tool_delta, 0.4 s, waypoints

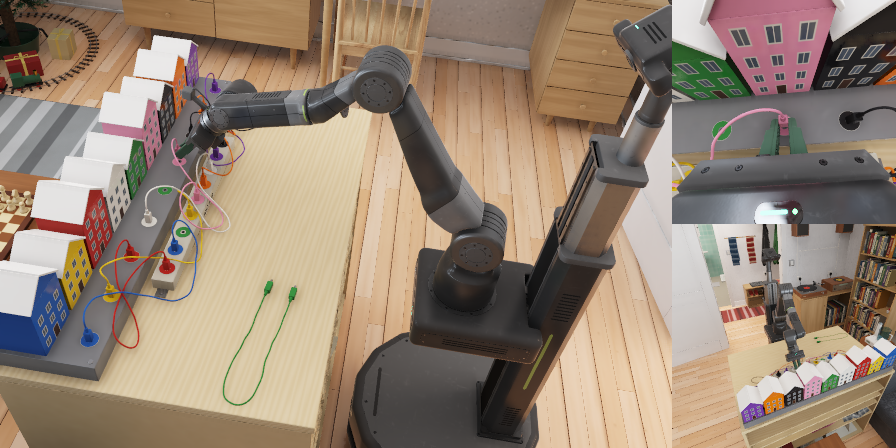R -299 1016 1258, -64 76 9, 14 0 99, 12. Base. Camera 1962, 5 70 71, 100 -7 0

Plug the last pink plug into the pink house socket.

R491500511500500500488 B500500500
